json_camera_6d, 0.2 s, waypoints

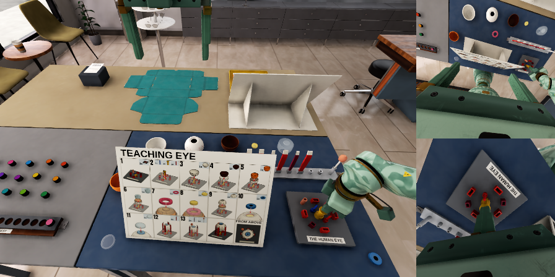R 361 213 592, 1 66 75, -63 59 -51, 0. L -66 -158 353, 0 68 74, 100 2 -2, 110. Base. Camera 660, 0 -68 -74
{"right": {"position": [0.361, 0.213, 0.592], "rotation": [0.780, 0.460, -0.424, -0.625, 0.589, -0.512], "gripper": 0.000}, "left": {"position": [-0.066, -0.158, 0.353], "rotation": [0.027, -0.735, 0.677, 1.000, 0.020, -0.017], "gripper": 0.110}, "base": [0.000, 0.000, 0.000]}

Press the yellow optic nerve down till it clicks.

{"right": {"position": [0.362, 0.224, 0.604], "rotation": [0.782, 0.457, -0.424, -0.623, 0.584, -0.521], "gripper": 0.000}, "left": {"position": [-0.064, -0.160, 0.355], "rotation": [0.027, -0.734, 0.679, 1.000, 0.021, -0.016], "gripper": 0.110}, "base": [0.000, 0.000, 0.000]}
